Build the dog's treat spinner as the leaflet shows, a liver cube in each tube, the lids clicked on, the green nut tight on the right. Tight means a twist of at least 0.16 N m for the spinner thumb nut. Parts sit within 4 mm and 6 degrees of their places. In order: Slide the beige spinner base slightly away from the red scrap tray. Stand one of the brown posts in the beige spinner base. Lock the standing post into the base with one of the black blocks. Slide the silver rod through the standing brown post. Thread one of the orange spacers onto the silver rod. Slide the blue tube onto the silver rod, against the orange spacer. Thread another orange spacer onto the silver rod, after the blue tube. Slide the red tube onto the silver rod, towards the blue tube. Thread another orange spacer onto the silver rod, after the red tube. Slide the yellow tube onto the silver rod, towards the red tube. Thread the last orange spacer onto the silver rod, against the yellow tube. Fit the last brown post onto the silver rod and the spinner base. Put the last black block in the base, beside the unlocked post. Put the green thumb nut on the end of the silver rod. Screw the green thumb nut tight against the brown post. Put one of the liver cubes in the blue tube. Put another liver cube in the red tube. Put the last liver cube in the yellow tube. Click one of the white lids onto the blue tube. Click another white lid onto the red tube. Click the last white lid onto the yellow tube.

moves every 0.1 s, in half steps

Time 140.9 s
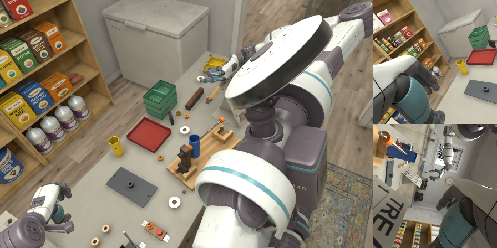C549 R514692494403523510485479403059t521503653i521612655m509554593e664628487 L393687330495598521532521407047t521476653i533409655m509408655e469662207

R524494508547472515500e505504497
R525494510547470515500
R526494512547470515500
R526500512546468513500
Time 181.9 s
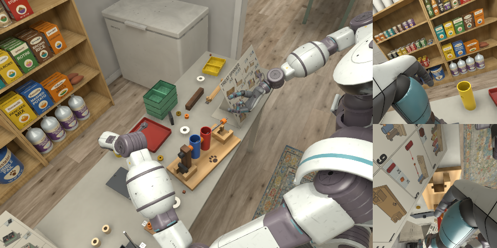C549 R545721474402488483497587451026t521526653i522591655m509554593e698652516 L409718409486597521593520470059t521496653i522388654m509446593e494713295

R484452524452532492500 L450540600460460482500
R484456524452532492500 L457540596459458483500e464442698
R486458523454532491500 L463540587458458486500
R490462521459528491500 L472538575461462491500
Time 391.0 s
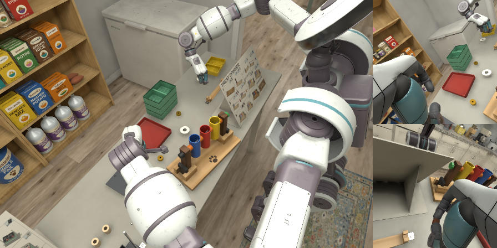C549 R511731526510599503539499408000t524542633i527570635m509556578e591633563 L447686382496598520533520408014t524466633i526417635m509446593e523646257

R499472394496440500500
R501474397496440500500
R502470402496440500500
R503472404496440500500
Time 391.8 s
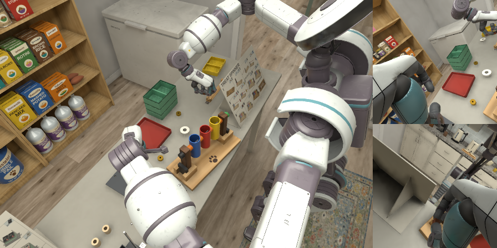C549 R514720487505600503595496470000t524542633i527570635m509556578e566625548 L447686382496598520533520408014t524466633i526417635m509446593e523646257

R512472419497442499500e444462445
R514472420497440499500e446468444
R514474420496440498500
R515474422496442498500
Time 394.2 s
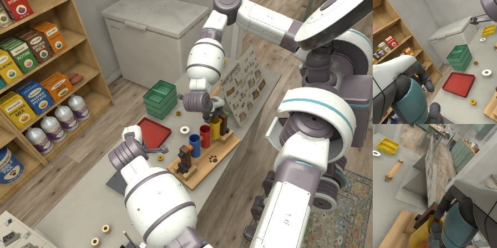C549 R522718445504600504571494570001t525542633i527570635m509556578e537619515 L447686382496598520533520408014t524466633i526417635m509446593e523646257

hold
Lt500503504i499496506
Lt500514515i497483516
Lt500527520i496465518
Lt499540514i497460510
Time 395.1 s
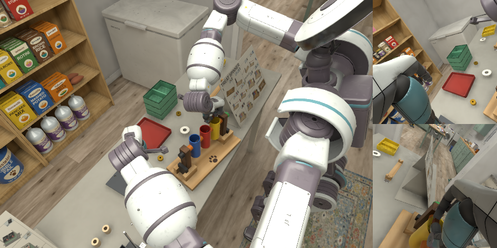C549 R522718445504600504571494570001t525542633i527570635m509556578e537619515 L447686382496598520533520408082t522511652i522372653m509446593e523646257

hold
hold
hold
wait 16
Rt501504498i501496497 L508518497492512503500t500494501i500509502
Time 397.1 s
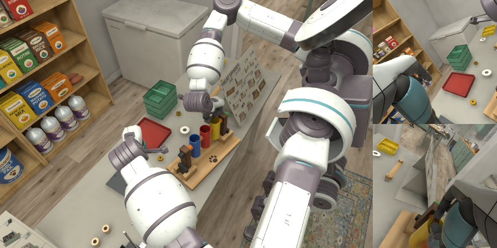C549 R522718445504600504571494570001t525542633i527570635m509556578e537619515 L447687382495598520532520407085t521514652i521371653m509446593e523646257

R500498500t500501499i500498499 L516536492483526506500t500490501i500512502
Rt500499500i500501500 L521552489476538511500t500488501
L525558487474546512500t500493500i500507500
Rt500499500i500501500 L527562487473550510500t500494500i500505500
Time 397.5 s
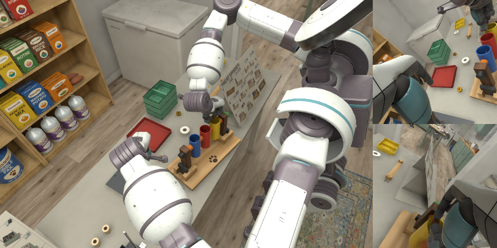C549 R522718445504600504571494570003t525540633i527571636m509556578e537619515 L452697379491599505504505400066t521502653i522384654m509446593e520646259

R500496500i500501500 L526560486474550507500i500502500
R500474504500502500500t500497500i499503500 L525558487477552505500t500492501i500506501m500500498
R502448511499508503500t500493501i499509499m500499504 L524556485480552506500t500498500i500501500m500500501
R508442528498526511500t500491500i499511499m500498509 L524556485482554505500m500500501
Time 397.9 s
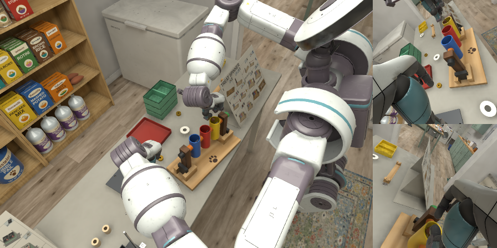C549 R522712446504600504573495568007t525538633i527575635m509556579e539616516 L456708376487599495472492404058t521496653i522389655m509446592e514646263

R517452546496542519500t500495500i499508500m500498509e566458570 L524554485482554502500m500500501
R520468558495552522500t500499499m500499509e577464581 L524552485484554501500
R519476559495554522500m500500506 L520550487486554500500
R518484558496554519500 L519552485487556499500
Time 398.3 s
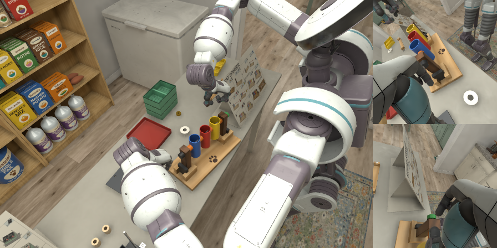C549 R525704458488599502593511536015t524533633i526583635m509554591e553609531 L461720372482598491434481427061t521497653i521387654m509445593e508647267

R515486557497554518500m500501502 L518552487490556495500
R515488557496556517500 L519552485491556494500
R515490557496556517500 L518550487493556493500
R515490557495556515500e590494559 L519550488495556492500e464504532
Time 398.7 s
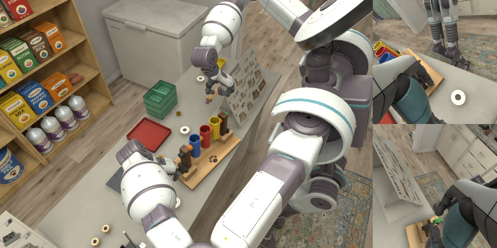C549 R528702469477597507597523497015t524533633i526583635m509555592e571607546 L465731369483598494410482460061t521497653i521387654m509445593e502649272

R515490557495556515500m500500501 L517552489495554489500
R515488557497556514500 L515556490497554488500
R515492557496556512500 L517564489498554485500
R513490558495556510500 L515570490499554484500
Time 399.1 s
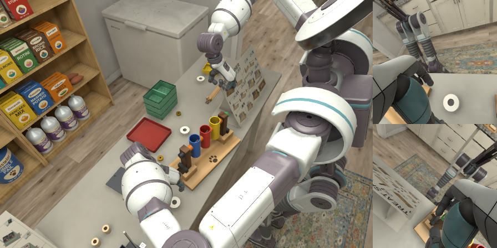C549 R530700481472595515585532459015t524533633i526583635m509554593e590607556 L468743367491600498400491498061t521497653i521387654m509446593e494651279

R513488558495558510500e599506541 L516578492499550484500
R516488559494558509500e600502534 L513574494500540486500
R516490559492556510500 L510560496501526490500
R516490559492556510500 L505534497500514496500e484506520
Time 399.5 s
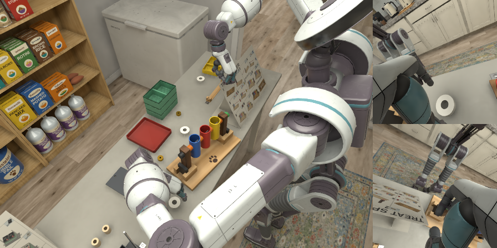C549 R533697494473594522559534427015t524533633i526583635m509554593e610609564 L471757366500600500403500523061t521497653i521387654m509446593e488656287

R518490558494556509500
R519488559493556507500
R517490560491556508500
R517490560488558507500e602528511
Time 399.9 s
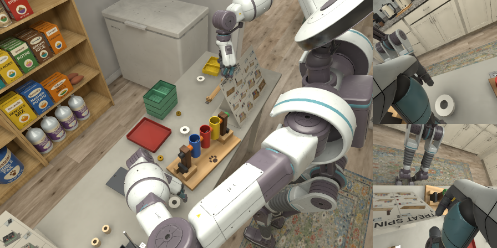C549 R537695506479594527523531408015t524533633i526583635m509554593e631614568 L471757366500600500403500524061t521497653i521387654m509446593e487655288

R518490562488558507500e600526505
R518488562488556507500e601528502
R521490560488556507500e599536499
R522488562485556507500e598538495
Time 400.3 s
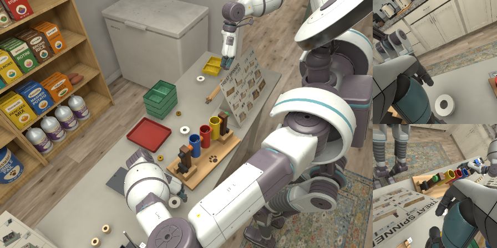C549 R541693518485596526482523404015t524533633i526583635m509554593e651620569 L471757366500600500403500524061t521497653i521387654m509446593e487655288

R522490562485554507500
R523490563484554508500
R525490562484556508500
R526490564484556508500
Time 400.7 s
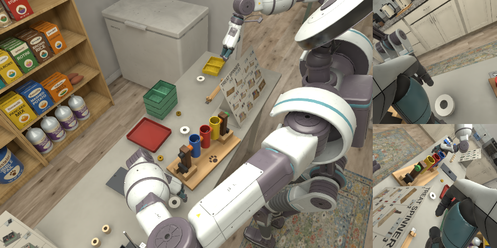C549 R546691531489598519445510417015t524533633i526583635m509554593e671629567 L471757366500600500403500524061t521497653i521387654m509446593e487655288

R527490561482554509500
R528490563480554510500
R528490563479554508500
R531490563479552508500
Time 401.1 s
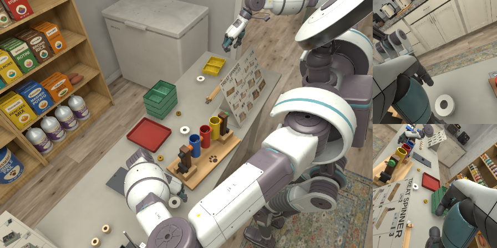C549 R551689544489599508418496443015t524533633i526583635m509554593e687641561 L471757366500600500403500524061t521497653i521387654m509446593e487655288

R530490562479552511500
R532490562479552511500
R532490558479550511500e560556460
R528492548482542509500e545550467
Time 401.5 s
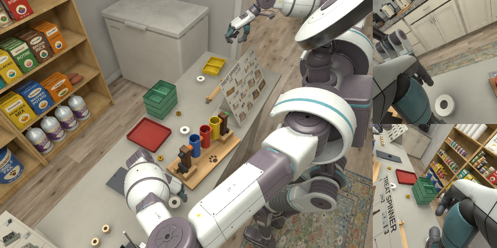C549 R557687554484599499405484474015t524533633i526583635m509554593e701651553 L471757366500600500403500524061t521497653i521387654m509446593e487655288

R519494538488532507500
R508496521493518504500
R503500508
hold
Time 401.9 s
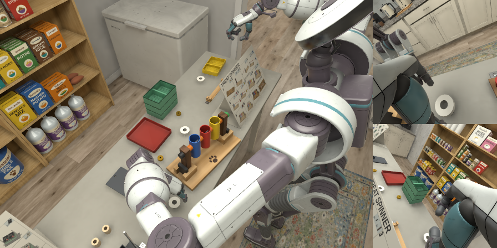C549 R559686559480598495403479489015t524533633i526583635m509554593e706656550 L471757366500600500403500524061t521497653i521387654m509446593e487655288

hold
L502516499t500497500i500502500
L503532498t500494500i500506500
L505544497t500494500
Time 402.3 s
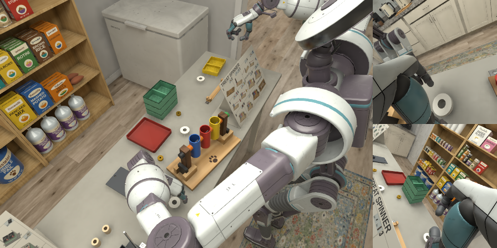C549 R559686559480598495403479489015t524533633i526583635m509554593e706656550 L472761366500600500403500524055t522494653i522390654m509446593e487656289

L503544498t500494500i500506500
L503540501t500494500i500506500
L500532500t500495500i500506500
L500518500t500495500i500505500
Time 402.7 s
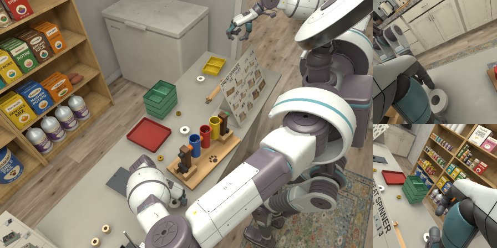C549 R559686559480598495403479489015t524533633i526583635m509554593e706656550 L472769366500600500403500524045t522487653i522398654m509446593e485659291

Lt500495500i500505500
Li500505500
Lt500496500i500505500
Lt500496500i500505500
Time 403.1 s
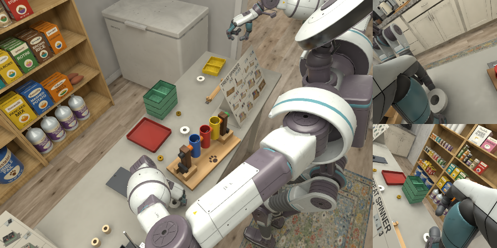C549 R559686559480598495403479489015t524533633i526583635m509554593e706656550 L472769366500600500403500524039t522483653i522403655m509446593e485659291

Lt500496500i500505500
Lt500496500i500505500
Lt500496500i501505500
Lt500496500i501505500
Lt500501500i500501500
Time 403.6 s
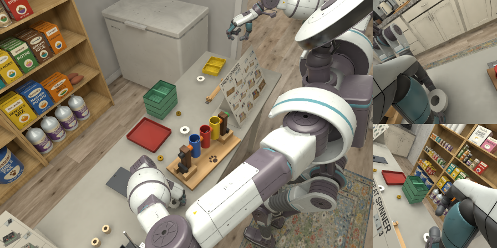C549 R559686559480598495403479489015t524533633i526583635m509554593e706656550 L472769366500600500403500524031t521479653i522409655m509446593e485659291

Lt500493499i500507499m500500498
Lt501484498i501515497m500501496
Lt502478496i503520495
Li503519496m500500496
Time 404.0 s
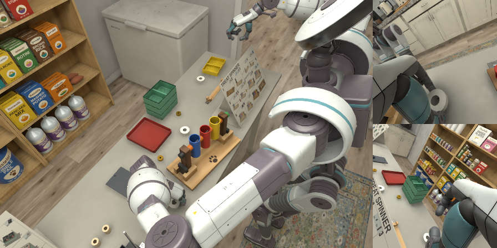C549 R559686559480598495403479489015t524533633i526583635m509554593e706656550 L472769366500600500403500524028t522477653i522410654m509446590e485659291

Lt501479496i503521496m500500496
Lm500500496
Lm500500496
Li503521495m500500496
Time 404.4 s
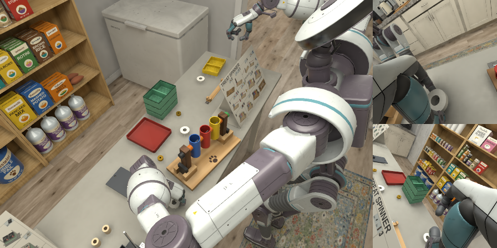C549 R559686559480598495403479489015t524533633i526583635m509554593e706656550 L472769366500600500403500524028t522476653i522411655m509446585e485659291

L498496501
L498472501t501479496m500500496
L499444503
L505418511499502498500
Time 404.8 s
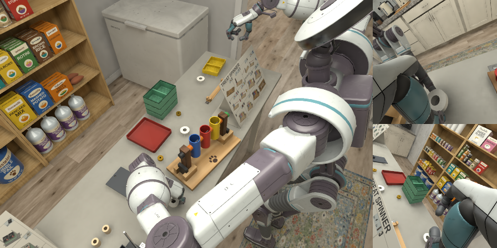C549 R559686559480598495403479489015t524533633i526583635m509554593e706656550 L472764366500600500403500524028t522477653i522411655m509446580e486658289

L509406522498506497500m500498498e500474496
L512402535496510498500e489472509
L512404542496514498500
L515406550496516498500
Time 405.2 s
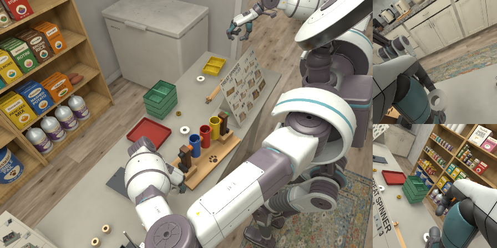C549 R559686559480598495403479489015t524533633i526583635m509554593e706656550 L474744372500600499405501530029t522477653i522411655m509444578e485653290

L518410550496516498500
L520412554497518499500
L522412557497520499500
L525416562497520499500e463474554
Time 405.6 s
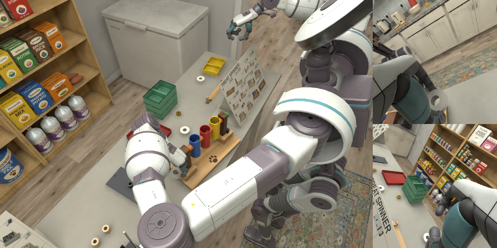C549 R559686559480598495403479489015t524533633i526583635m509554593e706656550 L478726382500600497409501542029t522477653i522411655m509444578e480650296

L528422567498520501500
L533430574498522501500
R500500500 L538440578500522500500
L545454583502522499500e459480585
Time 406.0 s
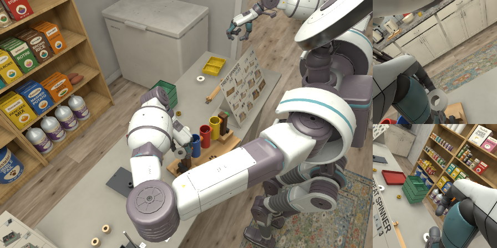C549 R559686559480598495403480489015t524533633i526583635m509554593e706656550 L484711397498600496417500555029t522477653i522411655m509444578e472645310

L549466585503522498500e461482591
L551482588505522497500e464488596
L548498583504518495500e469500593
L535518559502512496500
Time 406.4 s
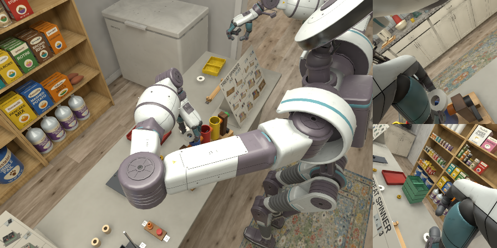C549 R559685559480598495403479489015t524533633i526583635m509554593e706656550 L494706415499600499426500567029t522477653i522411655m509444578e465642330

L519534530503506498500
L507528507
hold
hold
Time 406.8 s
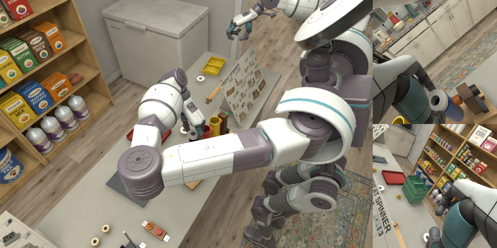C549 R559686559480598495403479489015t524533633i526583635m509554593e706656550 L497711418500600500428500569029t522477653i522411655m509444578e463645334

hold
hold
hold
L503512498
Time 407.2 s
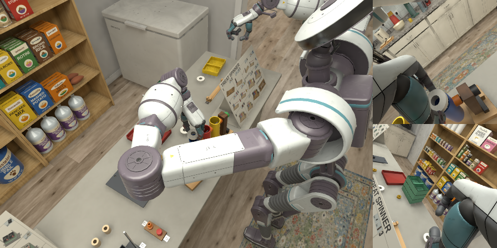C549 R559686559480598495403479489015t524533633i526583635m509554593e706656550 L497711419500600500428500569029t522477653i522411655m509444578e463645334

L507520493
L507524493
L503516498501500502500
L500510500
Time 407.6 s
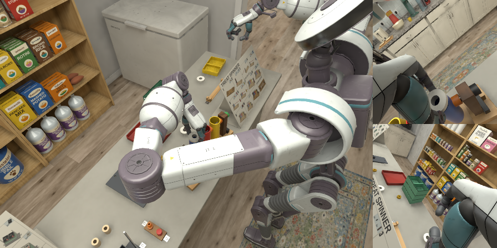C549 R559686559480598495403479489015t524533633i526583635m509554593e706656550 L498715418499600500428499569029t522477653i522411655m509444578e464647333

L500504500
hold
hold
hold
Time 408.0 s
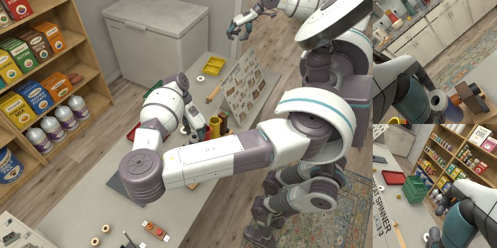C549 R559686559480598495403479489015t524533633i526583635m509554593e706656550 L498716418499600501428499569029t522477653i522411655m509444578e464647333

L500504500
L500508500
L500512500
L500516500
hold
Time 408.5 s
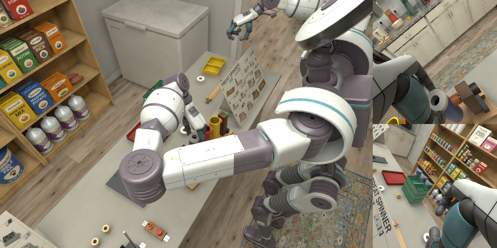C549 R559686559480598495403479489015t524533633i526583635m509554593e706656550 L498716418499600501428499569029t522477653i522411654m509444578e464648333

hold
L497508499
L496502498e501494497
L496500498
L495498496
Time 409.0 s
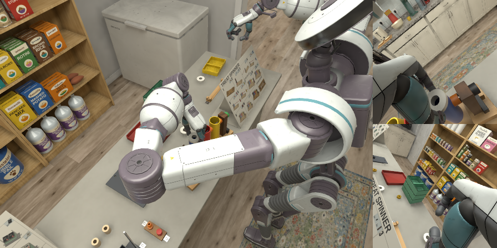C549 R559686559480598495403479489015t524533633i526583635m509554593e706656550 L498716417499600501428499569029t522477653i522411654m509444578e464647333

L496498498
hold
L500498500
hold
L500498500t501484497i502515497
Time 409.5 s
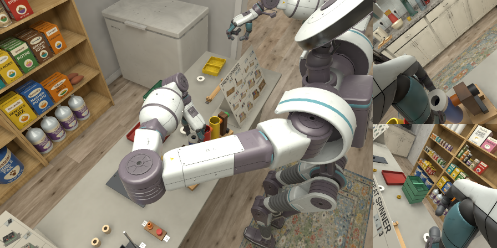C549 R559686559480598495403479489015t524533633i526583635m509554593e706656550 L497716417499600501428499569029t522477653i522411654m509444578e464647332

L500492500t500495499i501505499
L501482502t500501500i500499500
L501460502
L498440508t500501500
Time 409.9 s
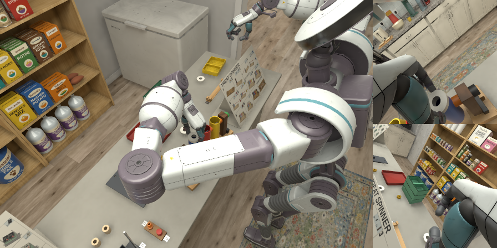C549 R559686559480598495403479489015t524533633i526583635m509554593e706656550 L497713417499600501428499569031t522478653i522409655m509444578e464645332

L486444537503496501500t500502500i499497500m500501503e494470532
L474468571503494501500t499505500i499493500m500502508e487478558
L463498595503492501500t499508500i499490500m500502509e484496579
L460524601503492501500t500510500i500489500m500501509e485512581
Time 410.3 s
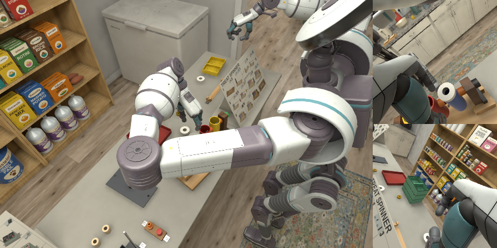C549 R559685559480598496403479489015t524533633i526583635m509554593e706656550 L493704429499600502425497566037t521482653i521403654m509446585e462641342

L464546596503492501500t500511500i500488500m500500507e488522581
L470556590504490502500t500511500i500488500e493526578
L475566584503490501500t500509500i500490500e495532574
L481576578503490501500m500499501e498538572
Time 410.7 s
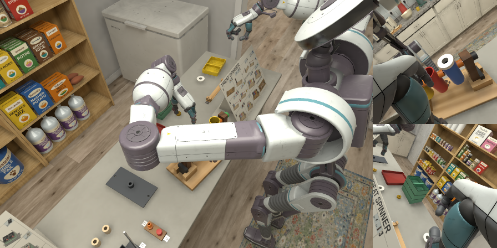C549 R559685559480598496403479489015t524533633i526583635m509554593e706656550 L486715448499600503421497561057t521495653i521389655m509446592e460646359

L487588572502490499500i500498500e501546566
L491592567500490500500e505548563
L494596561500490500500e508550561
L497600554500488500500e510554557
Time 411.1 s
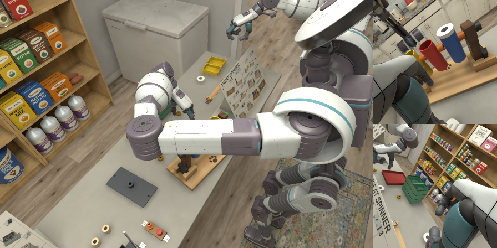C549 R559686559480598495403480489015t524533633i526583635m509554593e706656550 L484733462500600502417499556061t521498653i521387655m509445593e461656374

L498602549498488501500e513556554
L501602542498490501500e515556550
L501588532500492500500e515548538
L499564522501494502500e512534526
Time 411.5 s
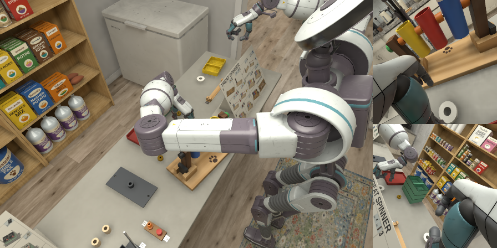C549 R559686559480598495403479489015t524533633i526583635m509554593e706656550 L483752471501600500413501549061t521498653i521387655m509445593e464667384

L499538510e506520513
hold
hold
hold
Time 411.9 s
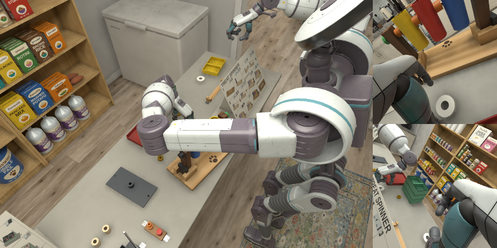C549 R559686559480598495403479489015t524533633i526583635m509554593e706656550 L483757472500600500412500548061t521498653i521387655m509445593e464670386

L501518497t500497500i500502500
L500534496t500494500i500505500
L498544494t500494500i500505500
L496542498500500500500t500494500i500505500
